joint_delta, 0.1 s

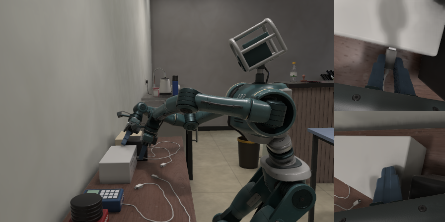R joints 61 19 -37 64 71 -74 7, 654 -86 911, 34 62 -71, 40 -77 -49, 0. L joints 100 -5 -118 66 -89 62 -106, 567 -56 849, 36 1 -93, 2 -100 0, 15. Torso joints 320. Base. Camera 404 1289 1269, 3 -99 -15, -100 -2 -2

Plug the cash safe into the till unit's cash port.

R493490487472502484495500 L491495495465486486485485 T499 B500500500
